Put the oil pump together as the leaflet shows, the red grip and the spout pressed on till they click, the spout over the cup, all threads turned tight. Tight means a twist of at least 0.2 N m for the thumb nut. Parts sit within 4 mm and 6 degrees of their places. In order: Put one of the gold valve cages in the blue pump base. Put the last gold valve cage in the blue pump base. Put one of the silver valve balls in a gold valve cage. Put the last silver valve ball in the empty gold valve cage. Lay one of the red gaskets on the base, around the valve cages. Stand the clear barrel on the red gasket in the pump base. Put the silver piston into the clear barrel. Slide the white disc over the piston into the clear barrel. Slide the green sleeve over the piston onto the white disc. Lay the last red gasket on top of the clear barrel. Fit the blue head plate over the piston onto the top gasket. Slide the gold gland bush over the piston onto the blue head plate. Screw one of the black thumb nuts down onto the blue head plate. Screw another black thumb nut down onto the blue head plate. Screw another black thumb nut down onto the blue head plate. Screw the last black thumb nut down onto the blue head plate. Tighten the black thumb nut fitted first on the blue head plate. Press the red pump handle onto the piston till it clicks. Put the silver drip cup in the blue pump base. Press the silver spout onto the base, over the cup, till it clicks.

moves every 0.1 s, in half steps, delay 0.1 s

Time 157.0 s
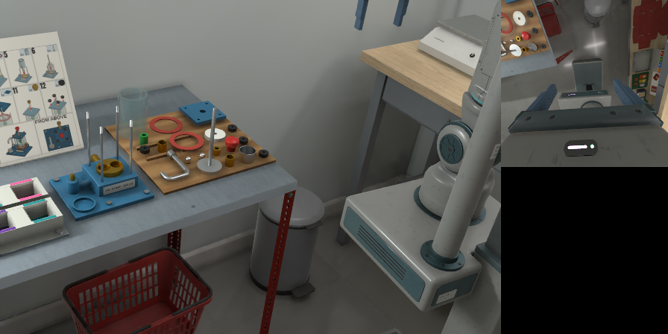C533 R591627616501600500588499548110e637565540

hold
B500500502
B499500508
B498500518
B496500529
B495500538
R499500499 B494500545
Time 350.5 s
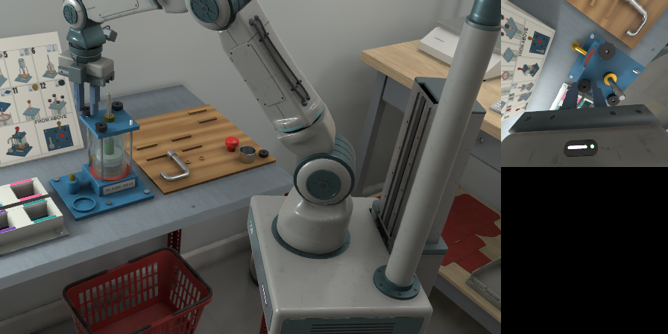C533 R427676561500600500591500458024e495586514

R501500504501620499500
R501500504500616500500
R503500506500598500500
R501500504500574500500
R501500504501542499500
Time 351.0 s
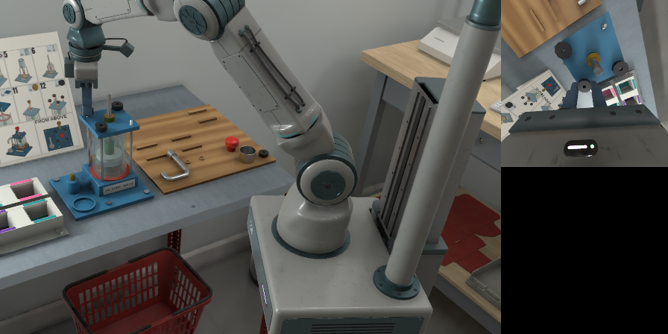C533 R427676561500600500516500401024e491588508

R501500504501518499500
hold
hold
R503500503500472500510
R503500503500444500508
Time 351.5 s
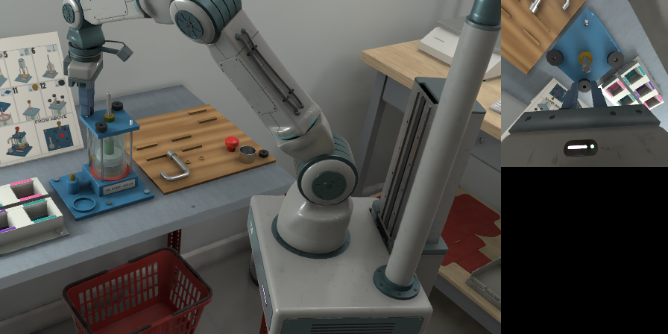C533 R427676561500600500496501400024e490589506

R501502501501412499500
R500502500501392499500
R499500499500380500500
R500500500500380500500
R499500499500378500500
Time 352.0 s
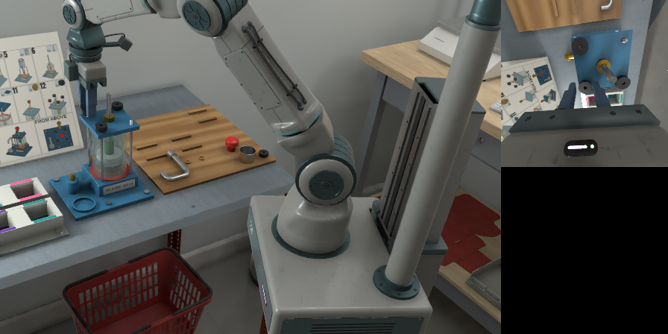C533 R427676561501600501565500424032e493587511

R499500499500378500500
R500500500500378500500
R503502500500380500500
R501502499500380500500
R500500500500380500500
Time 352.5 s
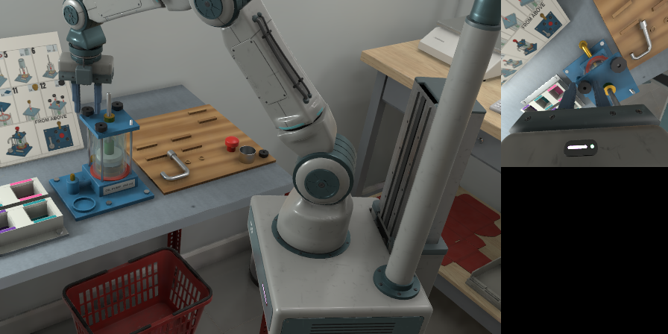C533 R427676561500600501598499518032e497585518

R500500503500378500500
R500500500500378500500
R500500500501380499500
R500500500501380499500
R500502500500380500500
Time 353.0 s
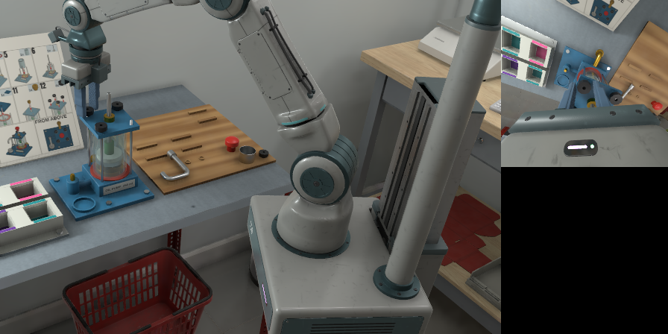C533 R427677561500600501533499594032e500584524

R501502501500378500500
R501500501500378500500
R500500500500380500500
R500502500500380500500
R500502500500378500500
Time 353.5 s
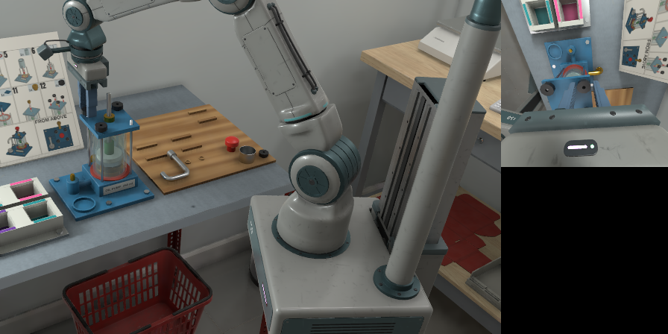C533 R427677561500600501443500582032e503584531

R501500499501378499500
R500500500501380499500
R499500499500380500500
R500500500500382500500
R501500499500400500500
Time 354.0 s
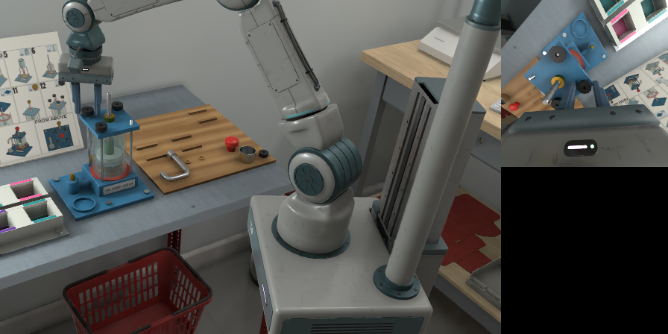C533 R427677561501600501402501482032e505585537

R501502499500428500500
R500502500500482500500
R500500500500536500488
R499498499500582500500
R501498501500608500500
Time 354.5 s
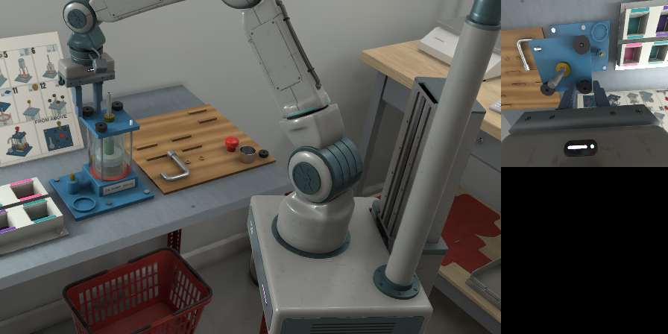C533 R427677561500600501416501445026e506586540

R500498500500618500500
R500498500500620500494
R500498500500622500500
R500498500500622500500
R500498500500622500500
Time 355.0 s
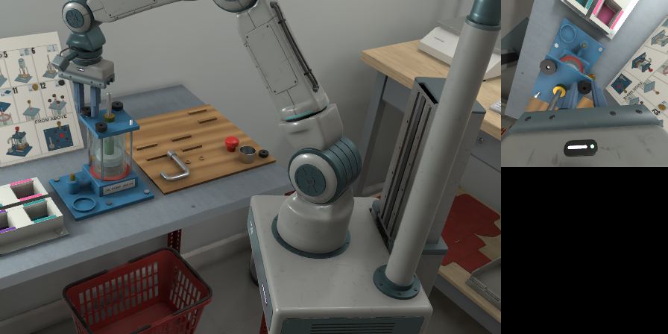C533 R427677561501600501408501539025e503585533

R500498500500622500500
R499498501501622501500
R499498501501620501500
R499498501501620501500
R499498501500622500500
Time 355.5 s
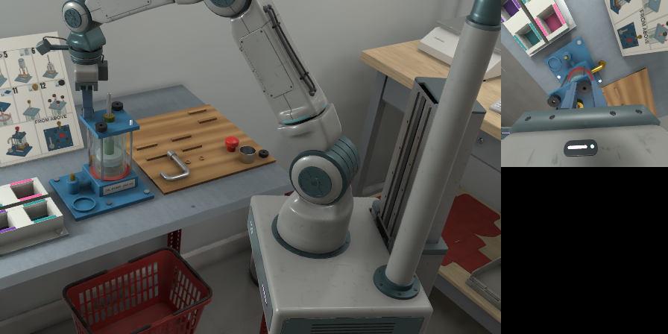C533 R427677561501600501478500598025e500584527

R500498503501622501500
R500498503501622501500
R499498504501622501500
R499498504500622500500
R500498506500620500500e490504482
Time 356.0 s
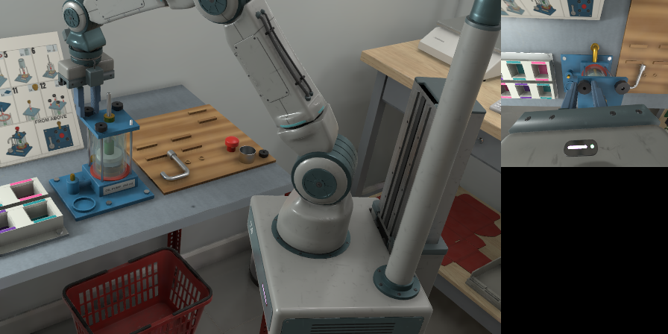C533 R427677561501600501574499567025e497585520

R500498506501620501500
R501498504501622501500
R501498504501622501500
R501498504500622500500
R501498504500622500500
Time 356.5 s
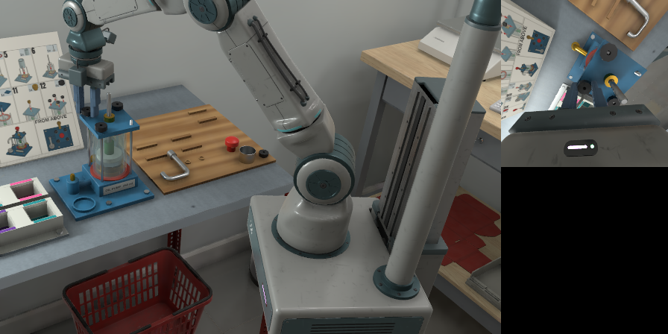C533 R427677561501600500592500460025e494586514

R501498504500622500500
R501498504501618499500
R501498504501600499500
R501498504500576500500
R501498504500544500500
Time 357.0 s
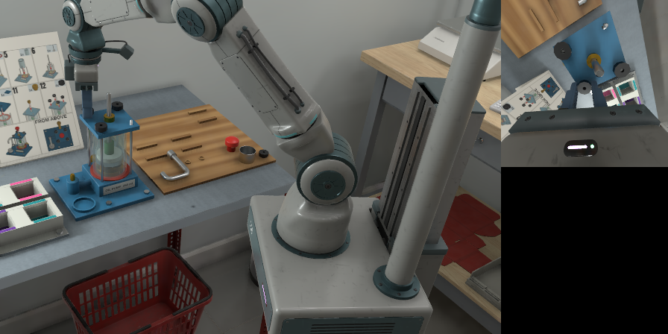C533 R427677561501600500523500403025e490589507

hold
hold
hold
R503498503501474499510
R503498503500444500507
